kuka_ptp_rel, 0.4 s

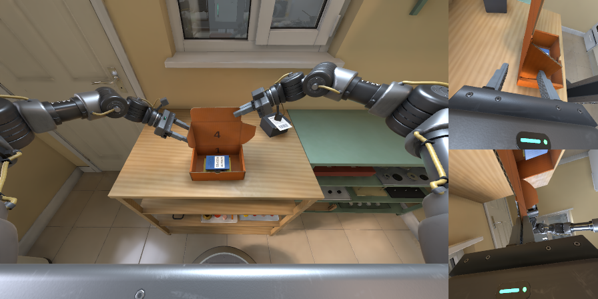R joints 91 34 -92 87 -33 35 73, 599 -48 252, -3 88 -48, -100 -1 4, 2. L joints 91 43 -106 87 -30 37 -119, 590 158 151, 0 -81 -59, -100 0 0, 60. Torso joints 727. Base. Head 0 50. Camera 127 1 599, 64 0 -77, 0 -100 0

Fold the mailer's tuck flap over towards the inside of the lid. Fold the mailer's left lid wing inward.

R: PTP_REL {A1 0.11, A2 -0.04, A3 0.08, A4 0.26, A5 -0.06, A6 -0.26, A7 0.18}
R: GRIP(0.5)
L: PTP_REL {A1 -0.63, A2 -2.15, A3 1.09, A4 2.64, A5 1.11, A6 -4.15, A7 2.93}
L: GRIP(37.4)
